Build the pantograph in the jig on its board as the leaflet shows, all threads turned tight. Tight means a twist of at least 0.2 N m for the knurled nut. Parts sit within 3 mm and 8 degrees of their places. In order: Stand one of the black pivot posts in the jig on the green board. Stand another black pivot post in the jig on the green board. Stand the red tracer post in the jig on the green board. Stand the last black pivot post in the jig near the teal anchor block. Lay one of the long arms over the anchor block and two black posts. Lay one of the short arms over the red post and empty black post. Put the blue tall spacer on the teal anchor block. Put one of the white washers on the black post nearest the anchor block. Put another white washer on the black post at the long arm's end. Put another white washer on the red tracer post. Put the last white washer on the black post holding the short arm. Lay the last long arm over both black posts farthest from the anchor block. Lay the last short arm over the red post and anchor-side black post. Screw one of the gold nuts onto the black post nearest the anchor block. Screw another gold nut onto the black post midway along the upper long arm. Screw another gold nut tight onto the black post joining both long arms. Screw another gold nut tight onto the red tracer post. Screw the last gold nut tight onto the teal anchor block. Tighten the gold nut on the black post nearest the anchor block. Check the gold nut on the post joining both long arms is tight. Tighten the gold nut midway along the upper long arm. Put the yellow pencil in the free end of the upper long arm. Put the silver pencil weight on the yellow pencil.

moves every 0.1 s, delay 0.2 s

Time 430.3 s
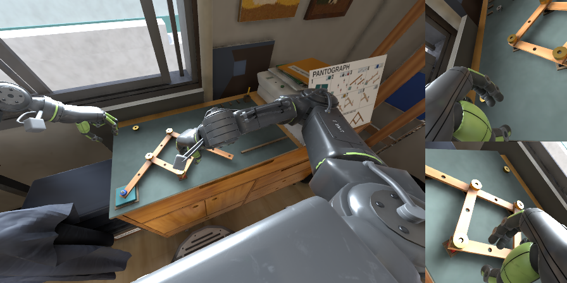C551 R485600316500600499424500565032t516523624i523570626m506570625r490540566l478539559e575562329 L407597337500600500429500429035t514478624i523428626m506428625r490460566l479461560e376550248 E479551

R540488528 L508519543500495501500
R540488529501500500500 L508519539500495500500e531509536
R540490529 L506517527e525507527
R538492526 L502514514501498501500
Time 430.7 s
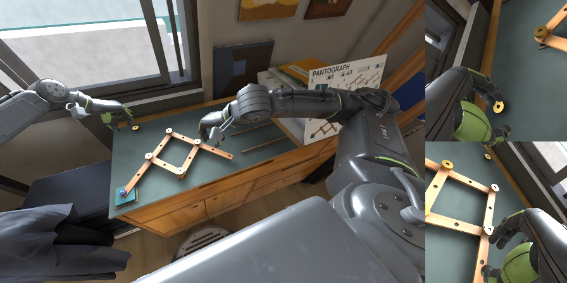C551 R503595328500600499424500565032t515523624i523570626m506570625r490540566l478539559e598556318 L411604357500600499435500424035t514478624i523428626m506428625r490460566l479461560e387554265 E479551

R529494520 L500508505
R518496512 L499502500
R508498506
R502499501
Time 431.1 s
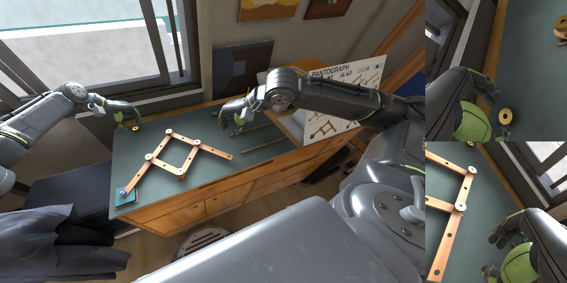C551 R519592339499600500424500565032t515523624i523570626m506570625r490540566l478539559e611553305 L413611365500600499438500422035t514478624i523428626m506428625r490460566l479461560e394557273 E479551

hold
hold
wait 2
R498499498 L500498498
R497499498
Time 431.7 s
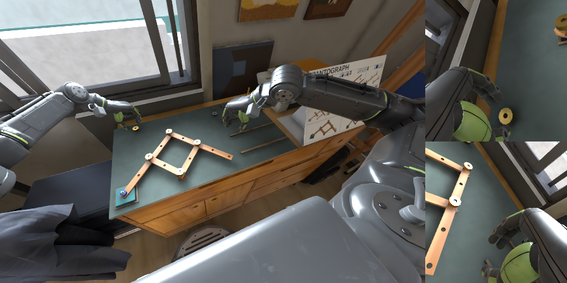C551 R521592341500600500424500565032t515523624i523570626m506570625r490540566l478539559e612553303 L413612365500600500438500422035t514478624i523428626m506428625r490460566l479461560e394558273 E479551

L499498499
hold
hold
hold
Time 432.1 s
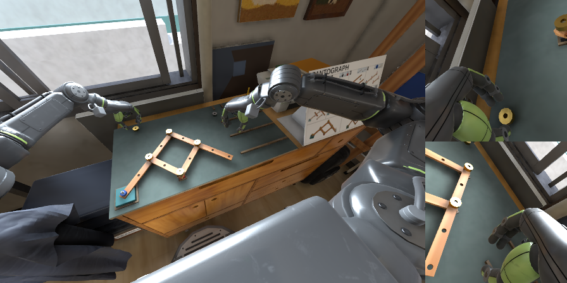C551 R520592341500600500424500565032t515523624i523570626m506570625r490540566l478539559e612553304 L413611365500600500438500422035t514478624i523428626m506428625r490460566l479461560e394557273 E479551

L501506501
L501513503501501499500
L501515502
L499513500500500500500
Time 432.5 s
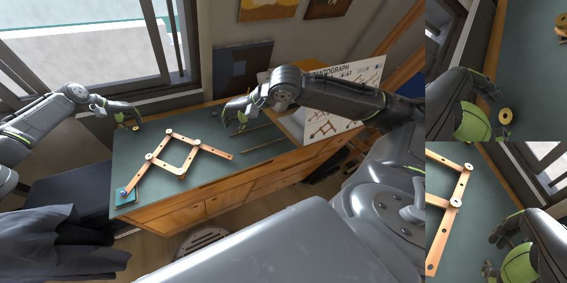C551 R520592341500600500424500565032t515523624i523570626m506570625r490540566l478539559e612553304 L413613366500600500438500422035t514478624i523428626m506428625r490460566l479461560e394558273 E479551

L500507499
L500501499
hold
hold
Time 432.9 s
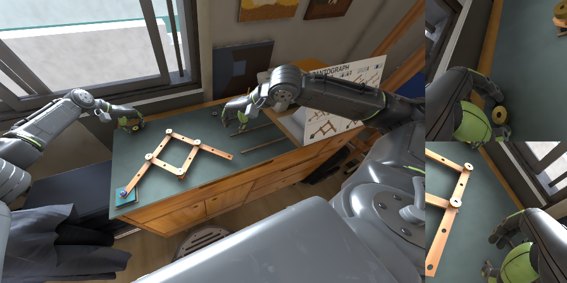C551 R520592341500600500424500565032t515523624i523570626m506570625r490540566l478539559e612553304 L413618366501600500437501422035t514478624i523428626m506428625r490460566l479461560e396561274 E479551

Lt501496500i500505500m500505500
hold
Lt500496500i500506500
Lt500496500i500506500m500505500
Li500506500
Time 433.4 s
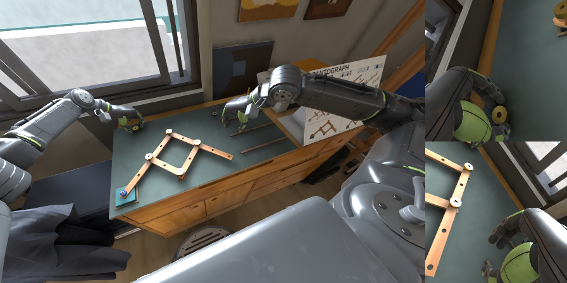C551 R520592341500600500424500565032t515523624i523570626m506570625r490540566l478539559e612553304 L413618366501600500437501422028t515475624i523433626m506432625r490460566l479461560e396561274 E479551

Lt500496500i500506500m500505500
Lt500501500i500501499m500505500
Lm500505500
Lt501495499i500504499m500501499l500500499
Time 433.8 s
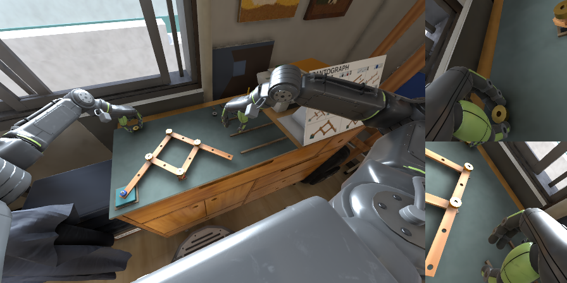C551 R520592341500600500424500565032t515523624i523570626m506570625r490540566l478539559e612553304 L413618366501600500437501422021t515473624i524438626m506436625r490460566l479461560e396561274 E479551

Lt501487497i499507499m500502498r500500497l500500498
Lt501488497m500501498l501500497
Lt501488497m500503498r500500497
Li499507498m500505499r500500497l501500497
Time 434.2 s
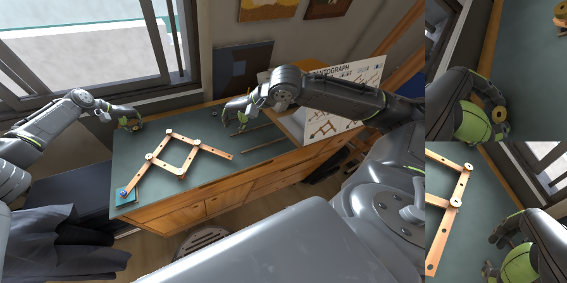C551 R520592341500600500424500565032t515523624i523570626m506570625r490540566l478539559e612553304 L413618366501600500437501422020t515473624i524439626m506437625r490460565l479461559e396561274 E479551

Lr500500497
Lr500500497l500500498
L500498498m500505498r500500497l500500498
L501492495
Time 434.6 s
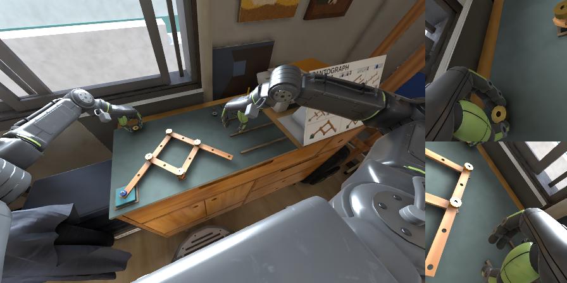C551 R520592341500600500424500565032t515523624i523570626m506570625r490540566l478539559e612553304 L413618366501600500437501422019t515472624i524439626m506437625r490460561l479461555e396561274 E479551

L502486490r500499497l500499498
R500498498 L505484477
L508485463e469487469
L509486454t502487497i499508497r499499499l500499499e468484463
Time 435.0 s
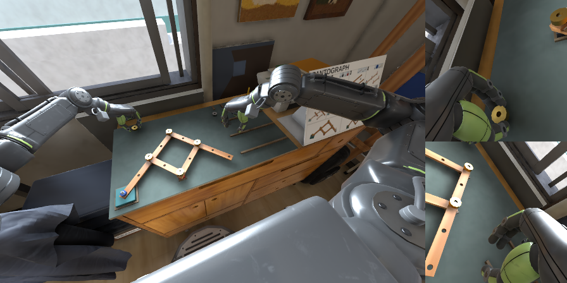C551 R520592341500600500424500565032t515523624i523570626m506570625r490540566l478539559e612553304 L414615363500600500437500422019t515472624i524439626m506437625r491460558l479460553e394560272 E479551

L510486452t502486496m500506497
L511487452t502484496i498509497r500499499l500499499
L511488452t503484496r500499499l500499499
L511490452
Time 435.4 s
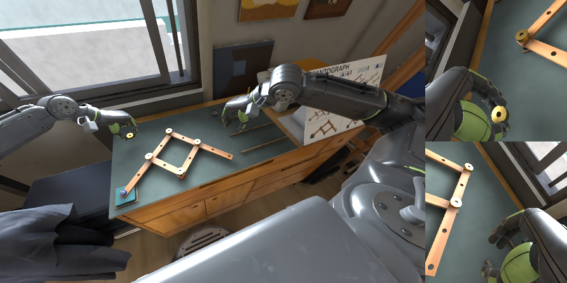C551 R521591341500600500424500565032t515523624i523570626m506570625r490540566l478539559e612553304 L418608344500600501437501422018t515472624i524440625m507438625r490459557l478459552e380554257 E479551

L511490452e487492465
L511491452r500498499e488492463
L511492452e491495465
L511494451499501500500e492499463
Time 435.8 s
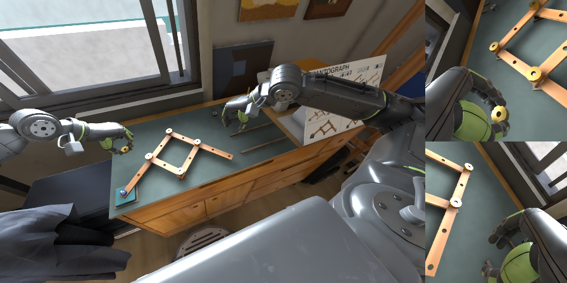C551 R521591341500600500424500565032t515523624i523570626m506570625r490540566l478539559e612553304 L422605323500600501437501422018t515472624i524439626m507437625r490458556l478458551e372550240 E479551

L511494452e494500463
L511495453e496498462
L510496455
L508499466
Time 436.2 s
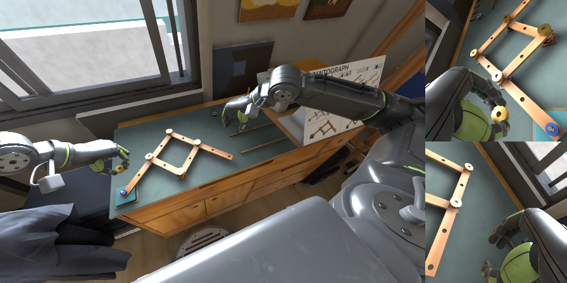C551 R520592341500600500424500565032t515523624i523570626m506570625r490540566l478539559e612553304 L427602303500600500437500422018t515472624i524439626m507437625r490457556l478458551e369550224 E479551

L505501478
L503502489
hold
hold
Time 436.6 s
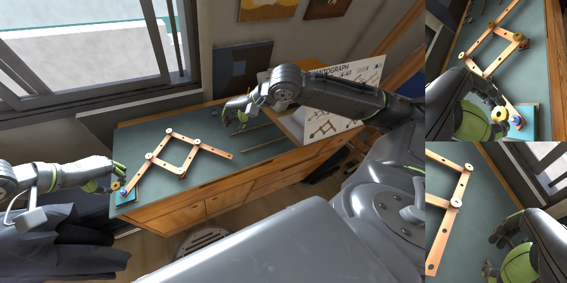C551 R520591341500600500424500565032t515523624i523570626m506570625r490540566l478539559e612553305 L430602290500600500437500422018t515472624i524439626m507437625r490457556l478458551e368549212 E479551

L500499500
hold
hold
L500499500
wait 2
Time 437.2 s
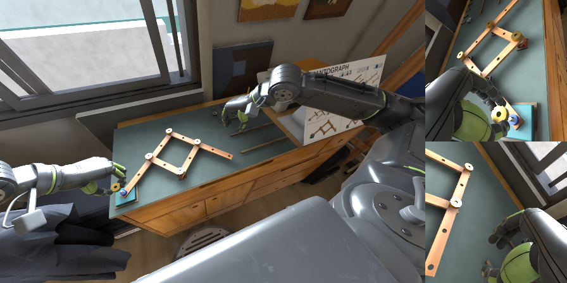C551 R520591341500600500424500565032t515523624i523570626m506570625r490540566l478539559e612553305 L430602290500600500437500422018t515472624i524439626m507437625r490457556l478458551e368550211 E479551

hold
L500507500
L501514499
L501514499
L500510499
